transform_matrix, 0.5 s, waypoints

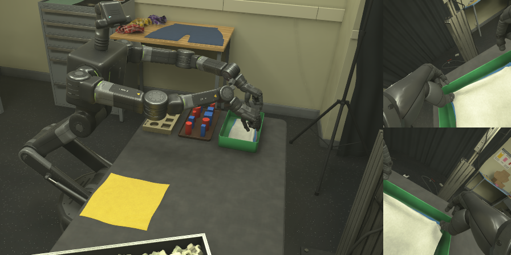R 772 3 99, 21 12 -97, 98 0 21, 15, tips 15 26 124, 15 68 126, 7 44 74, -10 40 66, -22 39 60. L 763 192 101, 21 -13 -97, -98 0 -21, 14, tips 15 -26 124, 15 -67 126, 6 -43 74, -10 -41 66, -21 -39 60. Base. Camera 817 -1437 932, -19 84 -51, 97 24 4
right matrix: -0.021 0.978 0.206 0.772 0.993 -0.004 0.119 0.003 0.118 0.207 -0.971 0.099; gripper: 0.015; thumb: 0.015 0.026 0.124; index: 0.015 0.068 0.126; middle: 0.007 0.044 0.074; ring: -0.010 0.040 0.066; little: -0.022 0.039 0.060
left matrix: -0.026 -0.977 0.210 0.763 -0.992 -0.001 -0.127 0.192 0.124 -0.212 -0.969 0.101; gripper: 0.014; thumb: 0.015 -0.026 0.124; index: 0.015 -0.067 0.126; middle: 0.006 -0.043 0.074; ring: -0.010 -0.041 0.066; little: -0.021 -0.039 0.060
base: 0.000 0.000 0.000

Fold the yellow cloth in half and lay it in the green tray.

right matrix: -0.001 0.994 0.109 0.701 0.993 -0.013 0.120 -0.031 0.121 0.109 -0.987 0.133; thumb: 0.015 0.025 0.124; index: 0.015 0.068 0.125; little: -0.021 0.039 0.059
left matrix: -0.021 -0.994 0.108 0.702 -0.992 0.008 -0.125 0.171 0.123 -0.110 -0.986 0.132; index: 0.015 -0.067 0.125; little: -0.021 -0.039 0.059
base: 0.000 -0.001 0.000
